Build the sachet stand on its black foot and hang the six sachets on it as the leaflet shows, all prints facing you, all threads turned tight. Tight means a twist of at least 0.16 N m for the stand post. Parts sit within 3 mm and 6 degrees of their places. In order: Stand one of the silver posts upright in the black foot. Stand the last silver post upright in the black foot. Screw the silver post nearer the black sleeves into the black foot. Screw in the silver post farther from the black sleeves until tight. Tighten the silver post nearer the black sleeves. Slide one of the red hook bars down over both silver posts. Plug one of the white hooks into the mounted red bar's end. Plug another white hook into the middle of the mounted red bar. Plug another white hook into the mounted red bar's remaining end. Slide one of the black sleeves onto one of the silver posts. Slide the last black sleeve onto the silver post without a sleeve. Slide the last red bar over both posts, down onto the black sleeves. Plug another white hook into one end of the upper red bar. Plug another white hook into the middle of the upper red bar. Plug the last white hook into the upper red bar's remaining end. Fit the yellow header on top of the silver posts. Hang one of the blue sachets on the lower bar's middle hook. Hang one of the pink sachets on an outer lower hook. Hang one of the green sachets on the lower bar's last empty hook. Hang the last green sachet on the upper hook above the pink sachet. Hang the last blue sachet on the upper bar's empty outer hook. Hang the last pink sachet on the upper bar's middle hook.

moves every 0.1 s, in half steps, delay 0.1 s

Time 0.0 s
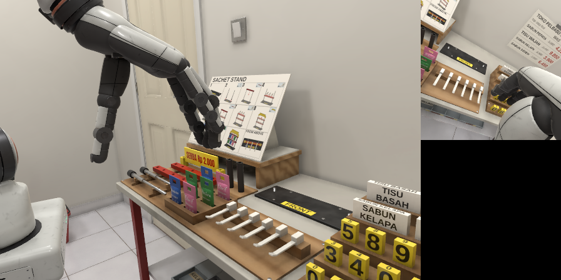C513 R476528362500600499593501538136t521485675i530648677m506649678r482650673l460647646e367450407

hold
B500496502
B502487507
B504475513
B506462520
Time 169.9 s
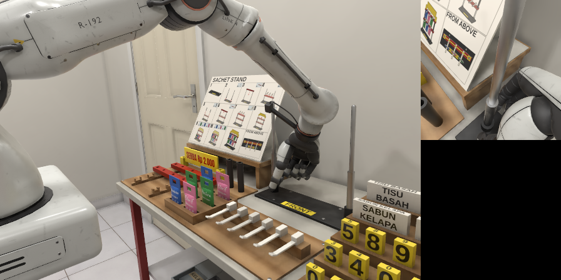C513 R546589465454589501543521587017t521539676i521594678m509561603r486557592l470556583e490470390

Ri500496500
Rt500503500i501496500
Ri501496500m499501500
Rt500503500i500501500
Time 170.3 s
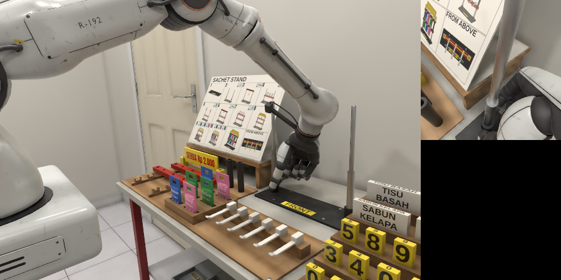C513 R546589465454589501544521587011t522544676i522591678m509561606r486557593l470555585e490470390

Rt500503501
hold
Rt500502499i500497499
Rt501514495i501485496m501500497r500500497l500500497
Rt502525491i503474491m501499495r500500496
Rt502519494i503480494r500500496l501501496
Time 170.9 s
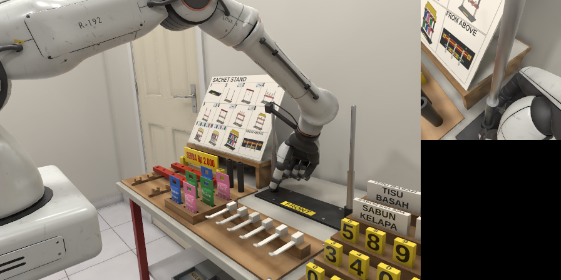C513 R546589465454589501544521587007t521548676i522589677m509562604r486557592l470556583e490470390

R500496498502506500500t502518494i503482494m500500495r500500496l501501496
R500496496500520500500t503521493i503479493m500500495r500500496
R500496494500532498500i503480493m500500496r500501496l500501497
R498496494500536498500i503479493m500500496r499501496l500501497
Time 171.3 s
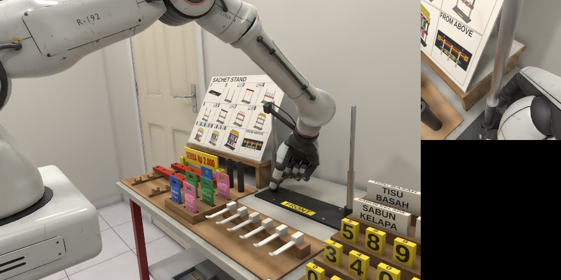C513 R546589465454589506552521583006t520548676i522588677m509562597r486557587l470557578e489468390

R500498494500536500500t506524492i504476492m500500496r499501496l500501497
R500498494500536500500t508527490i504473490m500500496r500501496l500501497
R500498494498536498500t509528489i504472489m500500496r500501497l500501497
R500498494498538498500m500501497r500502498
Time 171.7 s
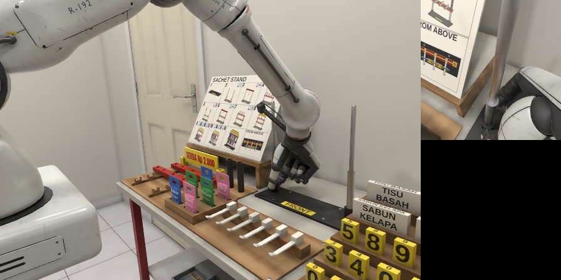C513 R546589465457588519572521567006t517549675i524589678m509562592r486559582l469558574e486460388

R500498494498536498500t510528490m500502498r499502498l500501498
R500498494498536498500
R500498494498536498500
R498498492500538498500t513528490m500500499r500501500
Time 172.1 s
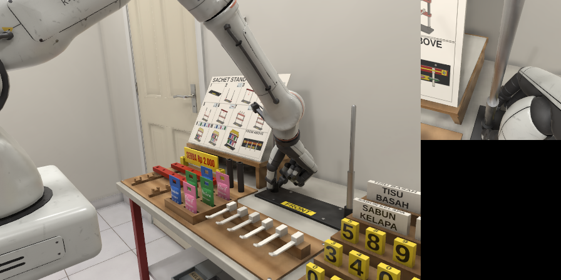C513 R545589465463589529587521545006t516549675i525588678m509564590r486560579l469560572e482454389

R496498494500530498500
R496498498498516500500
R498498500498504500500
Rt513529489i502474490
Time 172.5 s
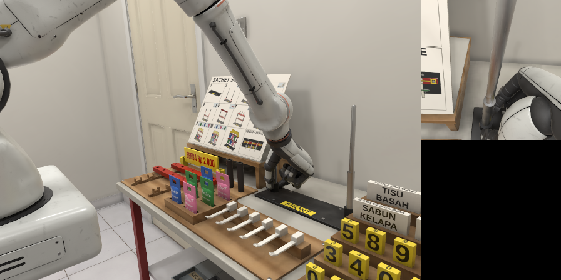C513 R546589464470589535593521529006t518548675i525587677m509564589r486561579l469560572e478450389

hold
Rt507517495i500486495
Rt501502500i501499500
Rt500499500i501501500
R496500500t500499500i501502500
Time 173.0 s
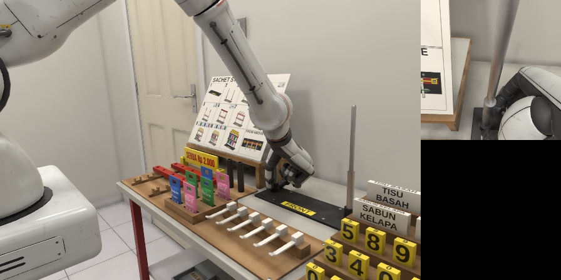C513 R546588464470589534593520530008t517546676i524588677m509564589r486561579l469560572e478450389

Rt501499500i501502500
Rt501498500i500502500
Rt502492500i499506500m500499505r500499502l500499502
Rt503492500i498507500m500498510r500499506l501497508
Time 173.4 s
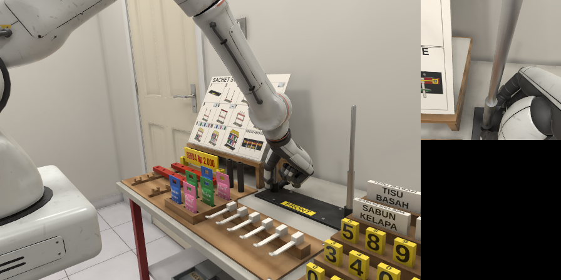C513 R546589464470589534593520530012t517544676i525591677m509564589r486561580l469559572e478450390

Ri498505501m500498512r500498505l501498505
Rt502498501i498501501m499500509r500498509l502497505
R500492498m500500503l501498504
R500482500500494500500i498501500m500500503r500499507l501498504
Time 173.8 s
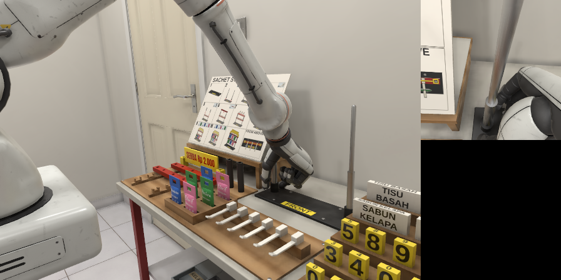C513 R546588464470589534593520530021t520537676i522595678m509562602r486558589l470555579e478450390

R500462502500488500500t501500500m500500503r500500503
R500438502500484500500r500500502l500500502
R500416500500484500500i500499500l500501502
R500404498498486500500i500499500
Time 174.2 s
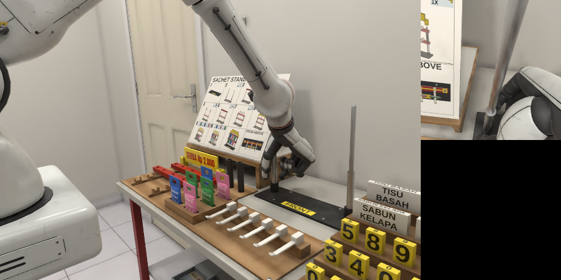C513 R546579465467589531590520538021t521537677i521597678m509561605r486558593l470554583e476446388

R502396498498486500500
R500394500498488500500
R500390500498488500500
R500392500498488500500
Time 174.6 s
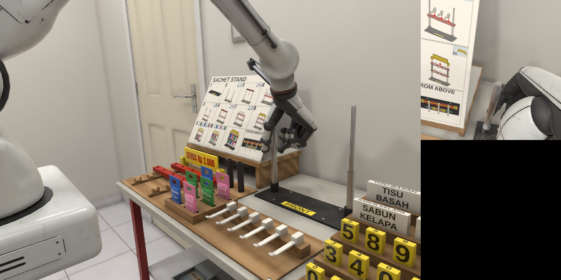C513 R546557465465590527587520546021t521537677i521597678m509561605r486558594l470555584e470437383

R500394500498488500500
R500392500498488500500
R500394500496488500500
R500400500496488500500
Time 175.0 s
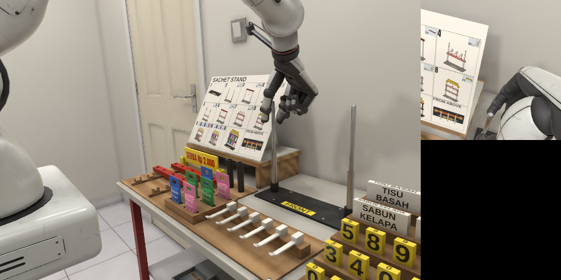C513 R546535464465591523583519552021t521537677i521597678m509561605r486558594l470555584e464430378

R500414500498490500500
R498440498
R498464498500496502500
R498486498
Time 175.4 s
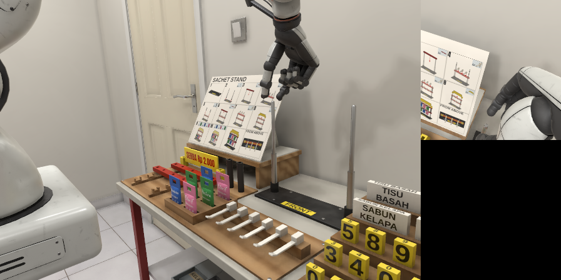C513 R546519464464591519580520556021t521537677i521597678m509561605r486558594l470555584e461427376

hold
hold
hold
Rt500499500i500502500m500500501
Rt500489502i501512502m499501512
